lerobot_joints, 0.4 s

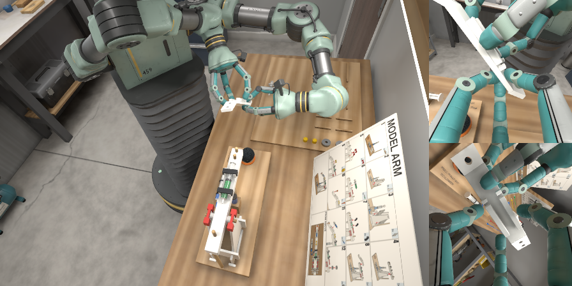R joints 127 -17 -100 109 -136 116 -81, 417 123 256, 74 -16 -65, 63 -18 76, 54, tips 0 -35 147, 30 17 147, -30 18 146. L joints 93 40 -111 72 -51 124 156, 425 162 208, -69 -70 -21, -65 45 62, 3, tips 0 14 146, 5 -5 146, -7 -5 144. Torso joints 359. Base. Camera 896 -141 799, -56 20 -81, 50 85 -13
{"right_j1.pos": 126.8, "right_j2.pos": -16.9, "right_j3.pos": -100.5, "right_j4.pos": 108.5, "right_j5.pos": -136.2, "right_j6.pos": 115.8, "right_j7.pos": -81.2, "right_grip.pos": 38, "right_thumb_x.pos": 0.0, "right_thumb_y.pos": -35.3, "right_thumb_z.pos": 146.8, "right_index_x.pos": 30.2, "right_index_y.pos": 17.3, "right_index_z.pos": 146.8, "right_middle_x.pos": -29.9, "right_middle_y.pos": 17.6, "right_middle_z.pos": 146.3, "left_j1.pos": 93.1, "left_j2.pos": 40.4, "left_j3.pos": -110.7, "left_j4.pos": 72.2, "left_j5.pos": -51.3, "left_j6.pos": 123.9, "left_j7.pos": 155.9, "left_grip.pos": 2, "left_thumb_x.pos": 0.0, "left_thumb_y.pos": 13.9, "left_thumb_z.pos": 145.8, "left_index_x.pos": 4.7, "left_index_y.pos": -4.9, "left_index_z.pos": 145.6, "left_middle_x.pos": -7.0, "left_middle_y.pos": -4.9, "left_middle_z.pos": 144.0, "t1.pos": 359.3, "forward.pos": 0.0, "left.pos": 0.0, "turn_left.pos": 0.0}

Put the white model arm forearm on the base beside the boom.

{"right_j1.pos": 126.1, "right_j2.pos": -16.8, "right_j3.pos": -101.2, "right_j4.pos": 108.4, "right_j5.pos": -136.8, "right_j6.pos": 115.3, "right_j7.pos": -81.0, "right_grip.pos": 38, "right_thumb_x.pos": 0.0, "right_thumb_y.pos": -35.4, "right_thumb_z.pos": 146.7, "right_index_x.pos": 30.3, "right_index_y.pos": 17.3, "right_index_z.pos": 146.8, "right_middle_x.pos": -30.0, "right_middle_y.pos": 17.7, "right_middle_z.pos": 146.2, "left_j1.pos": 93.2, "left_j2.pos": 40.4, "left_j3.pos": -110.7, "left_j4.pos": 72.3, "left_j5.pos": -51.3, "left_j6.pos": 123.9, "left_j7.pos": 156.0, "left_grip.pos": 0, "left_thumb_x.pos": 0.0, "left_thumb_y.pos": 0.5, "left_thumb_z.pos": 139.2, "left_index_x.pos": -9.4, "left_index_y.pos": 6.9, "left_index_z.pos": 134.6, "left_middle_x.pos": 5.1, "left_middle_y.pos": 2.8, "left_middle_z.pos": 136.2, "t1.pos": 359.3, "forward.pos": 0.1, "left.pos": 0.0, "turn_left.pos": 0.0}
